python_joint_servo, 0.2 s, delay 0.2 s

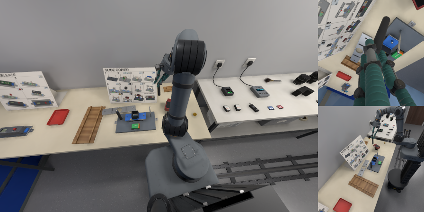R joints -11 32 7 105 5 79 -29, 554 31 271, 21 38 -90, -39 -81 -43, 22. Torso joints 795. Base. Head -13 54. Camera 12 151 760, 58 -14 -80, -23 -97 0
arm.servo_j([-0.189, 0.565, 0.126, 1.833, 0.091, 1.383, -0.506])
arm.gripper.move(0.022)
torso.move(0.795)
base.move(0.000, 0.000, 0.000)
head.move(-0.233, 0.935)

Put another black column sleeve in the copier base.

arm.servo_j([-0.228, 0.508, -0.045, 2.024, 0.083, 1.476, -0.708])
arm.gripper.move(0.014)
